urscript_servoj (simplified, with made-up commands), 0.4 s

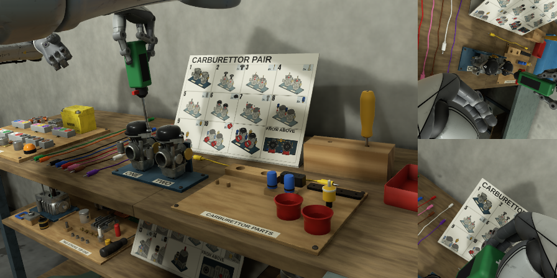R joints 91 25 -56 87 -125 97 -108, 621 96 1122, 0 0 -100, 100 1 0, 35, tips 14 22 133, 28 72 135, 9 74 134, -11 47 60. L joints 52 64 -42 52 -38 112 -128, 576 361 1159, -58 -80 18, -27 39 88, 22, tips 15 -31 134, 25 -69 136, 6 -70 135, -11 -70 131. Torso joints 731. Base. Camera -33 -636 1204, 74 60 -30, 61 -79 -8
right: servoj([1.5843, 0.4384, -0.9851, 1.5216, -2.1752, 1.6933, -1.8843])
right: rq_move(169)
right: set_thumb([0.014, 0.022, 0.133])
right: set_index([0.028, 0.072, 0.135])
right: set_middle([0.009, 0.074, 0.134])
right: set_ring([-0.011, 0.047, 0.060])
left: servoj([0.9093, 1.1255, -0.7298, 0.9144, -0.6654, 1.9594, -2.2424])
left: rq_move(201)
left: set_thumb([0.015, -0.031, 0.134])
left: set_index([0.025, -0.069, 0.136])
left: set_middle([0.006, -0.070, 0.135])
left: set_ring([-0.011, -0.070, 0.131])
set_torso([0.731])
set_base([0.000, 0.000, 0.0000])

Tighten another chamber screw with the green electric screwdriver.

right: servoj([1.5785, 0.4331, -0.9938, 1.5228, -2.1823, 1.6996, -1.8640])
right: rq_move(205)
right: set_thumb([0.014, 0.070, 0.113])
right: set_index([0.022, 0.048, 0.126])
right: set_middle([0.006, 0.051, 0.125])
left: servoj([0.9118, 1.1235, -0.7313, 0.9087, -0.6661, 1.9620, -2.2438])
left: set_thumb([0.015, -0.032, 0.135])
set_base([0.000, 0.000, 0.0001])
